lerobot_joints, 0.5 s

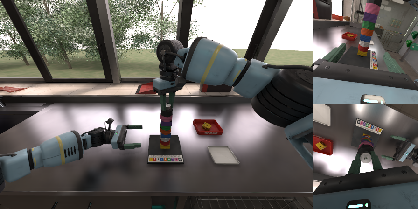R joints 129 9 -89 63 -75 102 -156, 553 -45 281, 0 0 -100, -53 85 0, 30. L joints 89 43 -91 81 3 49 -114, 545 86 115, 6 -100 0, -100 -6 0, 110. Torso joints 460. Base. Camera 170 0 512, 86 0 -50, 0 -100 0
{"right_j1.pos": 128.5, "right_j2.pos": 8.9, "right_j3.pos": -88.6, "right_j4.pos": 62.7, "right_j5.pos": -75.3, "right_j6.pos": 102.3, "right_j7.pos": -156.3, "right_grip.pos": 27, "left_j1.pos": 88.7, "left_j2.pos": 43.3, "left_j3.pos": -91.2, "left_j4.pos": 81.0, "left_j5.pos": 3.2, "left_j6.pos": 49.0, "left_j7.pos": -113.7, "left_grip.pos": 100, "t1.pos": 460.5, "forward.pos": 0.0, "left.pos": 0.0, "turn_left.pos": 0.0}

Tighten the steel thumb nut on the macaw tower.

{"right_j1.pos": 130.9, "right_j2.pos": 8.8, "right_j3.pos": -93.2, "right_j4.pos": 62.5, "right_j5.pos": -71.3, "right_j6.pos": 99.8, "right_j7.pos": -97.3, "right_grip.pos": 0, "left_j1.pos": 88.7, "left_j2.pos": 43.2, "left_j3.pos": -91.2, "left_j4.pos": 80.9, "left_j5.pos": 3.2, "left_j6.pos": 49.0, "left_j7.pos": -113.7, "left_grip.pos": 100, "t1.pos": 460.7, "forward.pos": 0.0, "left.pos": 0.0, "turn_left.pos": 0.0}
